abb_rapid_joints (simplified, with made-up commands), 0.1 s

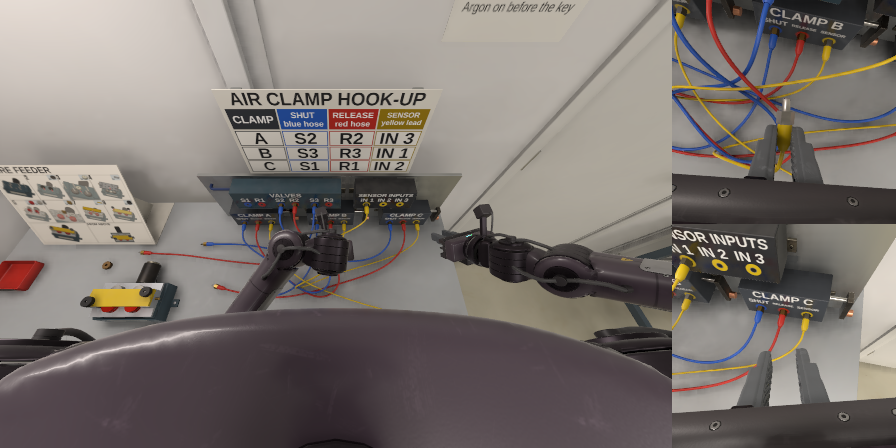R joints -11 102 -38 133 2 -25 86, 401 -290 221, 63 18 -76, 28 -96 0, 22. L joints -1 8 -37 120 -61 -103 103, 362 23 200, 40 5 -91, 12 -99 0, 13. Torso joints 934. Base. Head 0 60. Camera 120 3 778, 50 0 -87, 0 -100 0
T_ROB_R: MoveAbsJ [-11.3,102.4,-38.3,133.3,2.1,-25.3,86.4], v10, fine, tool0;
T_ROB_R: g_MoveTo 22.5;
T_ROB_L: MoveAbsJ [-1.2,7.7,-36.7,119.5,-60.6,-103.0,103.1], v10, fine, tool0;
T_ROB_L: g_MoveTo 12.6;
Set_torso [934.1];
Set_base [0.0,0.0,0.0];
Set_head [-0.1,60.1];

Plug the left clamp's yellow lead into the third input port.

T_ROB_R: MoveAbsJ [-11.3,102.0,-37.9,133.8,1.5,-26.1,86.3], v300, fine, tool0;
T_ROB_L: MoveAbsJ [-1.7,8.0,-36.1,120.1,-60.7,-102.7,102.8], v300, fine, tool0;
T_ROB_L: g_MoveTo 0.5;
Set_base [1.0,-38.4,0.0];
Set_head [-0.2,60.0];
